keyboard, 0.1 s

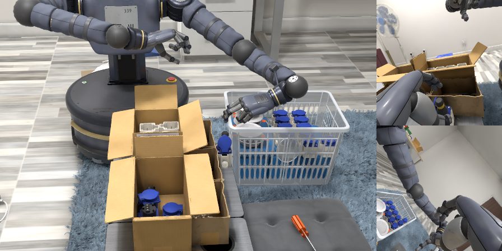R -19 644 1535, 66 75 3, 66 -60 45, 30, tips 15 24 124, 24 69 125, 6 69 125, -10 40 66, -22 39 60. L 159 827 1445, -52 83 21, 79 37 48, 61, tips 15 -9 124, 23 -84 126, 7 -85 126, -10 -40 66, -21 -39 59. Camera 1254, 0 51 86, 100 -1 0

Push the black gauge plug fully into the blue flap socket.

R> x1 L> a3 r2 s2 k2 e3 l2 x1
